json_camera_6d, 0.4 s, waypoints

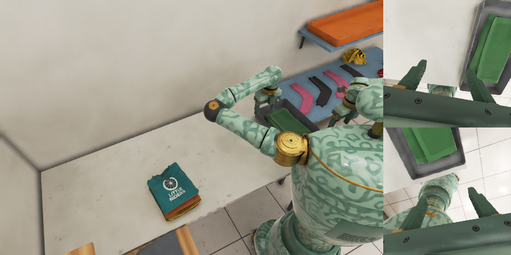R 661 -16 1109, 4 66 75, 94 -29 20, 77. L 352 -84 1192, 6 65 76, 94 -30 18, 76. Base. Camera 1914, -6 -66 -75
{"right": {"position": [0.661, -0.016, 1.109], "rotation": [-0.345, -0.696, 0.630, 0.937, -0.288, 0.196], "gripper": 0.077}, "left": {"position": [0.352, -0.084, 1.192], "rotation": [-0.344, -0.696, 0.630, 0.937, -0.299, 0.181], "gripper": 0.076}, "base": [0.000, 0.000, 0.000]}

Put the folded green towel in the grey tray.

{"right": {"position": [0.673, 0.009, 1.082], "rotation": [-0.333, -0.696, 0.636, 0.941, -0.285, 0.181], "gripper": 0.080}, "left": {"position": [0.308, -0.049, 1.162], "rotation": [-0.332, -0.695, 0.638, 0.941, -0.293, 0.171], "gripper": 0.080}, "base": [0.000, 0.000, 0.000]}
